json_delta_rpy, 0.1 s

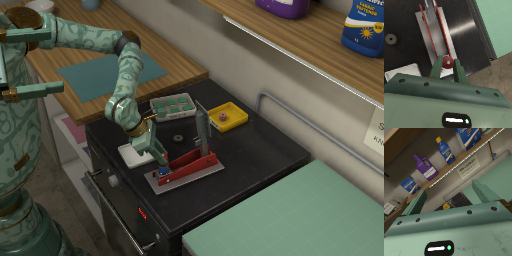R 427 -109 608, 73 68 -8, 62 -70 -37, 110. L 480 216 111, 48 19 -85, 35 -94 -1, 26. Base. Camera 878 -618 973, -26 73 -63, 94 35 1

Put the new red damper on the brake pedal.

{"left": {"position": {"x": 0.0, "y": -0.2, "z": -3.1}, "grip": 0.00}}
